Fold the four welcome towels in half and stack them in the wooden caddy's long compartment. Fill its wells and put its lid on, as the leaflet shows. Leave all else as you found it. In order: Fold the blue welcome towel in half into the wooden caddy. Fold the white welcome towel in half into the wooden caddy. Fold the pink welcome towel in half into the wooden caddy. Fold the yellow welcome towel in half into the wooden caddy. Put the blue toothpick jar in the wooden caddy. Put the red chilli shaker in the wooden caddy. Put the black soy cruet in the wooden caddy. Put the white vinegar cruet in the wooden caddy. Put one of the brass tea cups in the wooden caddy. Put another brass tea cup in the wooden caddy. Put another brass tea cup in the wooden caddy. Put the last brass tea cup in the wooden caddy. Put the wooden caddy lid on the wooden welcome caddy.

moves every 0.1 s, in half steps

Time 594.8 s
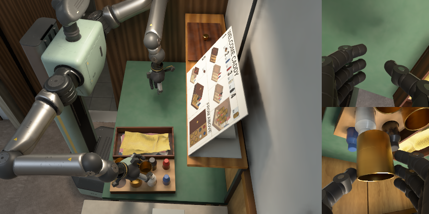C552 R476772377549577542435500576051t500465645i523535647m500534648r477535647e365714353 L491774494500600500532500405026t500522645i523479647m500479647r477479646e493679564

R453504501500482500500
R453502501500484500500
R453502501500484500500
R453504501500484500500
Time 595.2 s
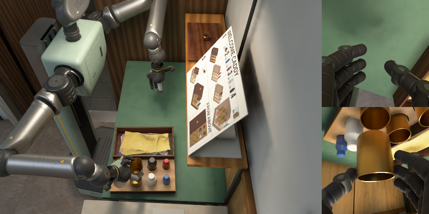C552 R465773377543577548426499567051t500465645i523535647m500534648r477535647e360714355 L491774494500600500532500405026t500522645i523479647m500479647r477479646e493679564

R453506501500486500500
R451506501498488501500
R451506501498488501500
R451508501500490500500e478504510
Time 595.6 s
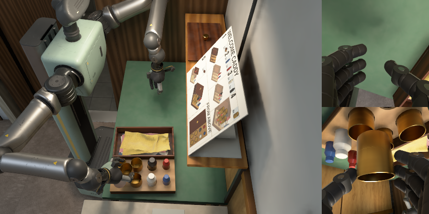C552 R455775377538577552419500559051t500465645i523535647m500534648r477535647e354713357 L491774494500600500532500405026t500522645i523479647m500479647r477479646e493679564

R455514500500490500500
R460520500500492500500
R464528501500494500500
R477534502500496500500
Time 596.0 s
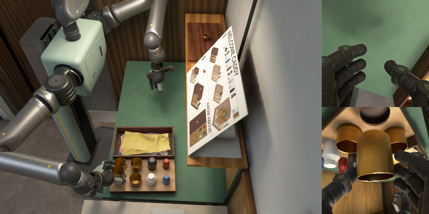C552 R446780376535577554416499554051t500465645i523535647m500534648r477535647e350713360 L491774494500600500532500405026t500522645i523479647m500479647r477479646e494679564

R488538502
R494538502
R499534503
R501526502
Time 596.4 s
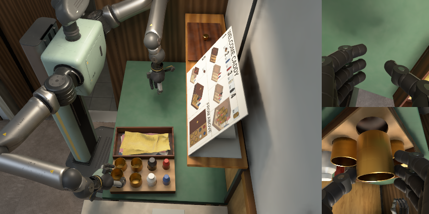C552 R445788376534576555415499553051t500465645i523535647m500534648r477535647e350713360 L491774494500600500532500405026t500522645i523479647m500479647r477479646e494679564

R499518503
R499508503
hold
hold
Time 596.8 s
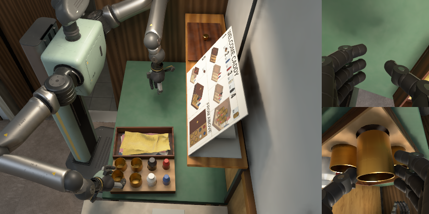C552 R445791376534577555416499554051t500465645i523535647m500534648r477535647e351713359 L491774494500600500532500405026t500522645i523479647m500479647r477479646e494679564

hold
R499500503
R501502504
R501504504
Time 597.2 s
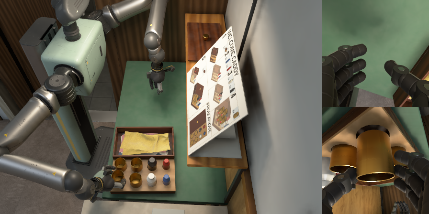C552 R445792376534577555416499554051t500465645i523535647m500534648r477535647e351713359 L491774494500600500532500405026t500522645i523479647m500479647r477479646e494679564

R499504503
R498506501
R498506501
R499508503
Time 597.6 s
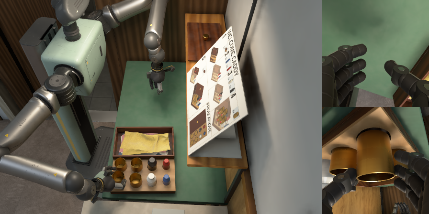C552 R445794376534577555416499553051t500465645i523535647m500534648r477535647e352713359 L491774494500600500532500405026t500522645i523479647m500479647r477479646e494679564

R499508503
R498506501
R496506501
R497508503
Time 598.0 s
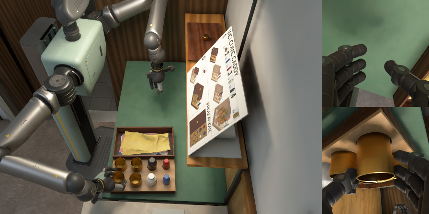C552 R445796376534576555416499554051t500465645i523535647m500534648r477535647e352713359 L491774494500600500532500405026t500522645i523479647m500479647r477479646e494679564

R499508503e504510499
R499508503e504508499
R499506503
R499506503
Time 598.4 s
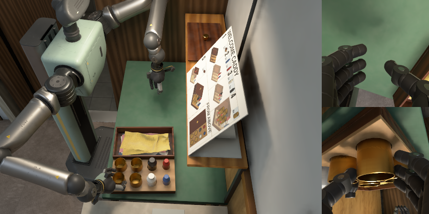C552 R445798377534576555416499554051t500465645i523535647m500534648r477535647e353714358 L491774494500600500532500405026t500522645i523479647m500479647r477479646e493679564

R498508501
R498508501
R499506503
R499496503
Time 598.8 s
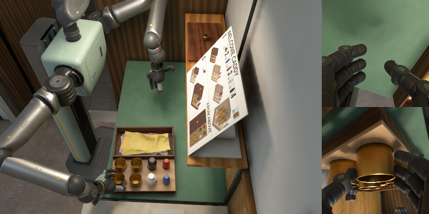C552 R445800376534576555416499554050t500465645i523535647m500534648r477535647e353714358 L491774494500600500532500405026t500522645i523479647m500479647r477479646e493679564

hold
hold
hold
hold
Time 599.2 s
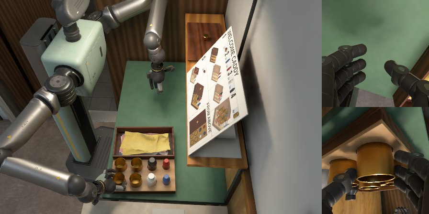C552 R445799376534577555416499554050t500465645i523535647m500534648r477535647e353714358 L491774494500600500532500405026t500522645i523479647m500479647r477479646e493679564

hold
Rt500493500i500503500m500507500r500503500
Rt500489500
Rt500489500m500508500
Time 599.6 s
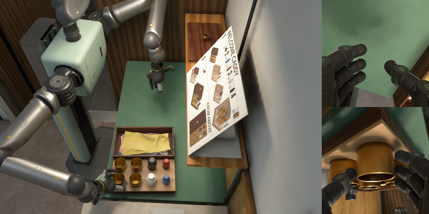C552 R445799376534576555416499554058t500462645i523536647m500537648r477536647e353714358 L491774494500600500532500405026t500522645i523479647m500479647r477479646e493679564

Rt500494500m500504500
Rt500501500m500501499
Rt500504500m500499499
hold
Rt500503500m500499499
Rt500502500
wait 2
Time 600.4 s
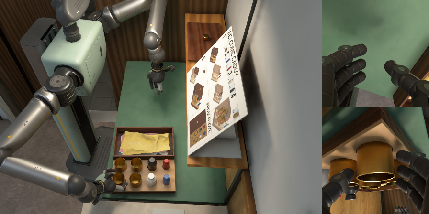C552 R445799376534576555416499554061t500460645i523538647m500539647r477537647e353714358 L491774494500600500532500405026t500522645i523479647m500479647r477479646e493679564

R497496503t500497500i500504500m500502500r500504500 L499488503t500504500i500497500m500497500r500497500
R497492503 L501476502501500497500t500507500i500493500m500493500r500493500e488472496
R499486503 L503464503t500510500i500490500m500490500r500490500e479454495
R499482503 L503452503500498496500t500512500i500488500m500488500r500488500e475452497
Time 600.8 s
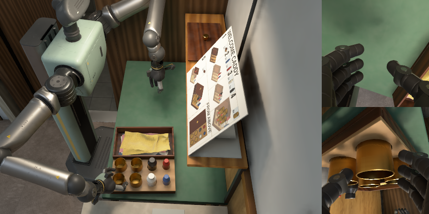C552 R445798377534576555416499554065t500458645i523541647m500541647r477541647e353714358 L491770494501600501532500405036t500527645i523474647m500474647r477474647e491674564

R499480503 L508442504502498493500t500510500e467442497
R499480503 L510438505502498493500i500494500r500494500e463442497
R498480501 L513436506502498495500e467452502
R496480501 L514436508502498495500e464452501
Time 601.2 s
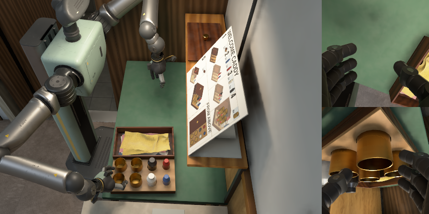C552 R445794376534577555416499554066t500457645i523541647m500541647r477541647e352714359 L494757495506600502534500406053t500536645i523465647m500465647r477465647e483662564

R499480503 L515436507502500495500m500499500e459448498
R499480503 L516438509502500493500e461456500
R497482503 L516438509502498493500e463460499
R499482503 L517440511502498495500e456456495
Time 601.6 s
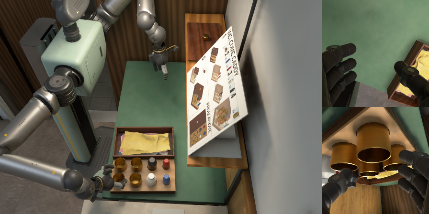C552 R445790376534577555416499554066t500457645i523541647m500541647r477541647e350713359 L497743496510599504534500406055t500537645i523465647m500465647r477465647e475652565

R499482503 L519440510502498495500e457460495
R499484503498500501500 L521440511502498493500e466470496
R498486501 L522438513502498493500
R497486499496500501500 L523436517502498495500
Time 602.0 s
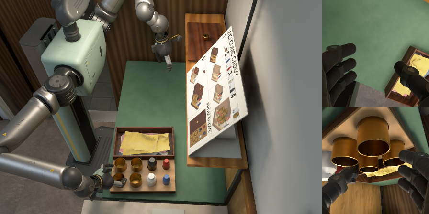C552 R445787376534577554416500554066t500457645i523541647m500541647r477541647e350713360 L502730498515599505536499407055t500537645i523465647m500465647r477465647e466645565

R495486498 L527434520504498494500e462474491
R495486498498500501500 L529436521504498494500e451466484
R494486496498500501500 L532438522502498493500e456470485
R494486496496500501500 L532446522502498493500e470480488
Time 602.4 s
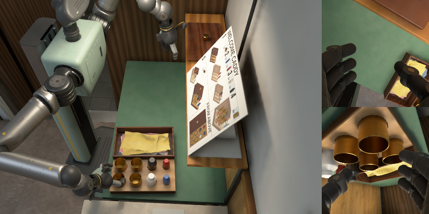C552 R444784375533578552416500554066t500457645i523541647m500541647r477541647e349713360 L509716502519598507537500407055t500537645i523465647m500465647r477465647e457638563

R497486497 L535456525502498495500
R497488497496498501500 L538466526502498495500
R496488495 L540476526502498493500
R497486497496500501500 L540482528504498492500
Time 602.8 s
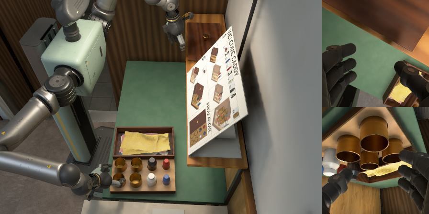C552 R444782374532580551415500553066t500457645i523541647m500541647r477541647e349712360 L517708507523597509538500408055t500537645i523465647m500465647r477465647e455637561

R495486498 L541488529504496492500
R495486498496500501500 L546490532503496490500
R495486498497500503500 L551490532503498490500
R496486500497500503500 L554492535504498492500
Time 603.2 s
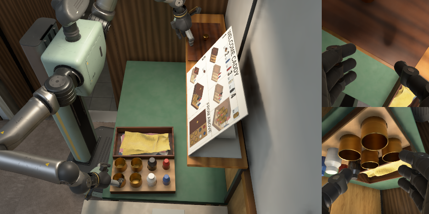C552 R443779373531582549415500553066t500457645i523541647m500541647r477541647e349712360 L528705514528595512540500409055t500537645i523465647m500465647r477465647e456637560

R497486497496500501500e502488499 L556494536504496492500
R497486497496500501500e502484499 L556494536503496490500
R495488498e502488499 L551494534504498492500
R496488500498500501500e504490500 L544496532504498492500
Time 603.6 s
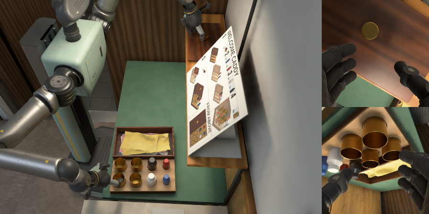C552 R442777371530583547415500553066t500457645i523541647m500541647r477541647e349709360 L540704521533593515542500409055t500537645i523465647m500465647r477465647e459639559

R497490499496500501500e506486500 L535498525
Re506490500 L524500519500500496500
R498496501 L511498511501500497500
hold
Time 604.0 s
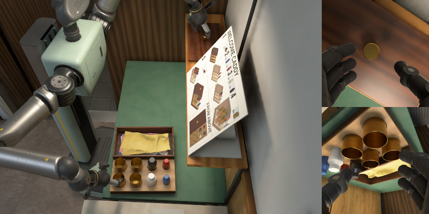C552 R442776371529584546415501553066t500457645i523541647m500541647r477541647e349707360 L546704525535592517543500410055t500537645i523465647m500465647r477465647e460640558

hold
hold
L499500503t500498500i500502500m500502500r500502500
L500502506t500495500i500505500m500505500r500505500
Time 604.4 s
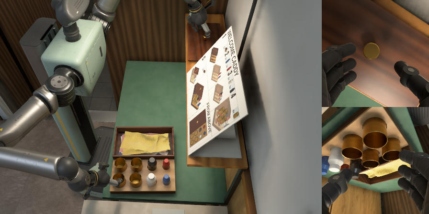C552 R442776371529584546415501553066t500457645i523541647m500541647r477541647e349707360 L546704525535592517543500410054t500537645i523465647m500465647r477465647e460640558

L501504508
L501504508i500502500m500502500r500502500
L502506510t500487497i500506499m500506499r500506499
L502508510t500498500i500501500m500501500r500501500
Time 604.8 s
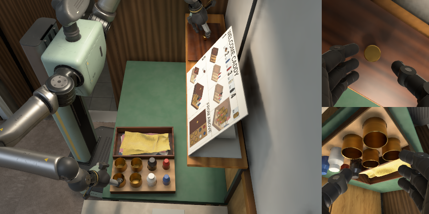C552 R442776371529584546415501553066t500457645i523541647m500541647r477541647e349707360 L547705526535592517543500410045t500531645i523469647m500469646r477469646e461640559

L504508509i500501500m500501500r500501500
L504508509t500504501
L501508508
L500508506
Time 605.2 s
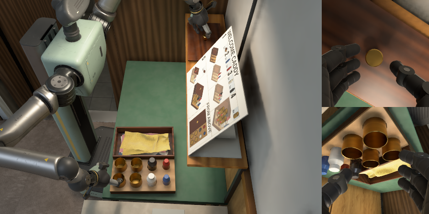C552 R442776371529584546415501553066t500457645i523541647m500541647r477541647e349707360 L548707528535592517543500410042t500531645i523470647m500470646r477470646e462641560

L502508506
L502508506
L502510506
L502510506
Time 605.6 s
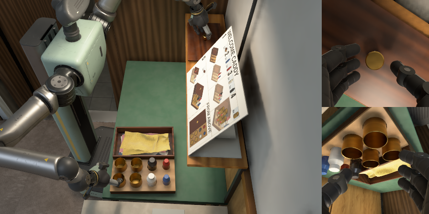C552 R442776371529584546415501553066t500457645i523541647m500541647r477541647e349707360 L549710528535592517543500410043t500531645i523470647m500470646r477470646e463642561

L502510506
L500508504
L500510504
L500508504
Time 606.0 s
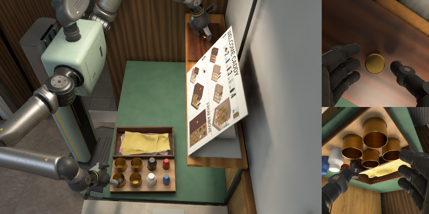C552 R442776371529584546415501553066t500457645i523541647m500541647r477541647e349707360 L549712529535592517543500410043t500531645i523470647m500470646r477470646e464642562

L501506504
L499504503
hold
hold
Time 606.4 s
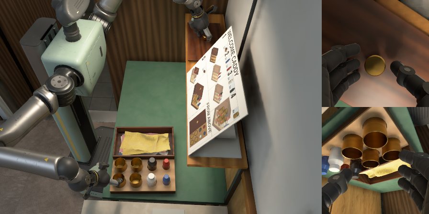C552 R442776371529584546415501553066t500457645i523541647m500541647r477541647e349707360 L550713529535592517543500410043t500531645i523470647m500470646r477470646e464643562

Lt500498500m500502500
L499498503t500490500m500507502
Lm500517495
Lm500517495
Lm500517494
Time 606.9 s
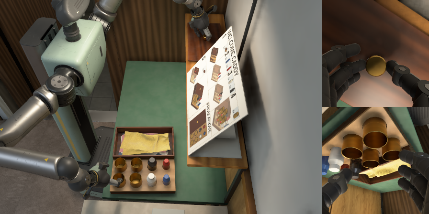C552 R442776371529584546415501553066t500457645i523541647m500541647r477541647e349707360 L550713529535592517543500410026t500524645i523470647m500480645r477470646e464643562

Lt500496500m500516494
Lt500493499m500516493
Lt500490498
Lt500486497m500515494
Lt500483496
Lt500481494
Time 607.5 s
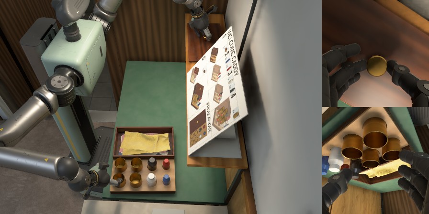C552 R442776371529584546415501553066t500457645i523541647m500541647r477541647e349707360 L550713529535592517543500410024t500524646i523470647m500481645r477470646e464643562

hold
hold
hold
hold
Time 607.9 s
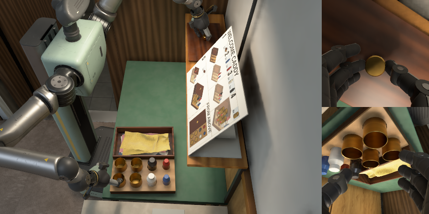C552 R442776371529584546415501553066t500457645i523541647m500541647r477541647e349707360 L550713529535592517543500410024t500521646i523470647m500480645r477470646e464643562

L498500505
hold
L498498505
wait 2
L497496503
L497494503
L497490503
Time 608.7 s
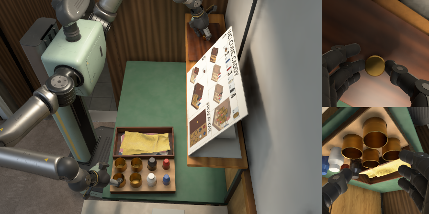C552 R442776371529584546415501553066t500457645i523541647m500541647r477541647e349707360 L550713529535592517543500410024t500521646i523470647m500479645r477470646e464643562

L497484503
L496482501
L496482501
L494480502
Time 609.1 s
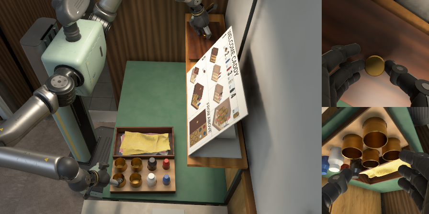C552 R442776371529584546415501553066t500457645i523541647m500541647r477541647e349707360 L549710529535592517543500410024t500521646i523470647m500479645r477470646e463642561

L492480501
L491482499
L489486500
L492490501
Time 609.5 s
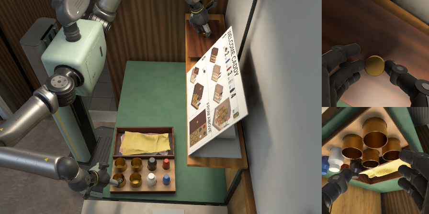C552 R442776371529584546415501553066t500457645i523541647m500541647r477541647e349707360 L548707529535592517543500410024t500521646i523470647m500479645r477470646e462641561

L493492503
hold
hold
hold
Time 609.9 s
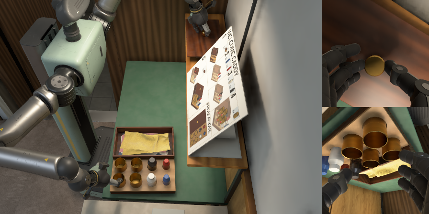C552 R442776371529584546415501553066t500457645i523541647m500541647r477541647e349707360 L548707529535592517543500410024t500521646i523470647m500479645r477470646e461641561

L489496500
L480496497
L467496493
L455496489
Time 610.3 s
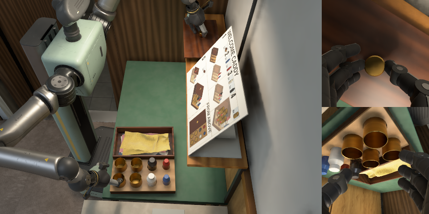C552 R442776371529584546415501553066t500457645i523541647m500541647r477541647e349707360 L543707527535592517543500410024t500521646i523470647m500479645r477470646e460640562

L448496487
L445494484
L442496483500498500500
L442496483
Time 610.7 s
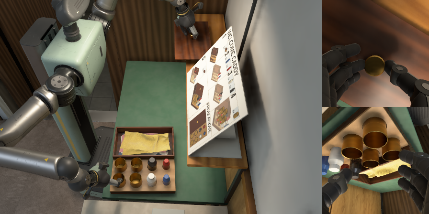C552 R442776371529584546415501553066t500457645i523541647m500541647r477541647e349707360 L531706523536592517544500410024t500521646i523470647m500479645r477470646e455638565

L444498481
L444498481
L442498481
L440498482498502501500
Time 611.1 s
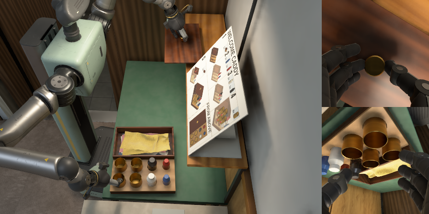C552 R442776371529584546415501553066t500457645i523541647m500541647r477541647e349707360 L519707518536592517544500410024t500521646i523470647m500479645r477470646e451636566

L440498482
L439500480500502500500
L441504479
L445504478501502502500
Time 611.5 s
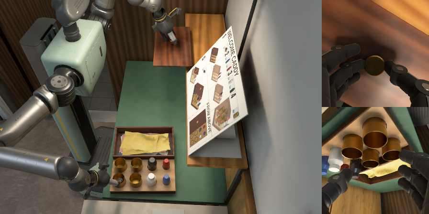C552 R442776371529584546415501553066t500457645i523541647m500541647r477541647e349707360 L507708512536592517542500409024t500521646i523470647m500479645r477470646e448635567

L450504474e487492488
L455506472498502501500e490494485
L459512471498506501500e497496486
L462518467500508500500e502498482
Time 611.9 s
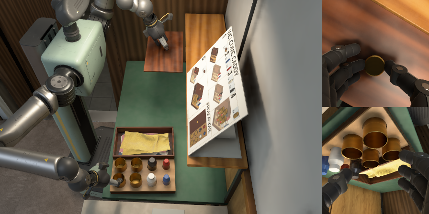C552 R442776371529584546415501553066t500457645i523541647m500541647r477541647e350707360 L498710505536592515539500408024t500521646i523470647m500479645r477470646e446633565

L464524467500508500500e509500478
L464530462500508500500e512502474
L471532462498508501500e513504472
L473536461498510501500e517504470
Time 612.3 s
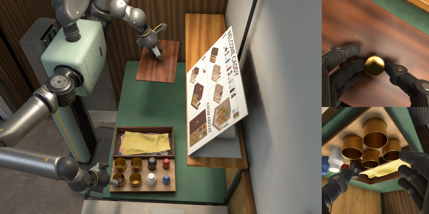C552 R442776371529584546415501553066t500457645i523541647m500541647r477541647e350707360 L491718497537592513534500406024t500521646i523470647m500479645r477470646e448634560

L477536462500512500500e518506468
L481534460500514500500e517506466
L485534461498516501500e518508468
L485536461498518501500e518508468
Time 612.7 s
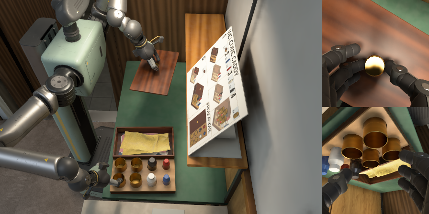C552 R442776371529584546415501553066t500457645i523541647m500541647r477541647e350707360 L488726487538592509523500403024t500521646i523470647m500479645r477470646e452635553

L485538461500520500500e517510466
L485538461500520500500e518512463
L486536463498520501500e516512464
L486538463498520501500e516512464
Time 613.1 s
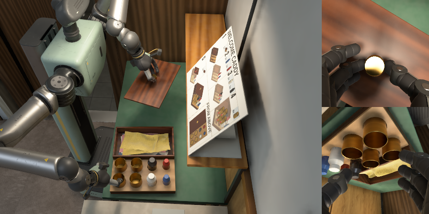C552 R442776371529584546415501553066t500457645i523541647m500541647r477541647e349707360 L486735478539592503508500400024t500521646i523470647m500479645r477470646e456637545

L487536464498518501500e514514463
L487534464500518500500
L487532466500522500500
L485528467498524501500
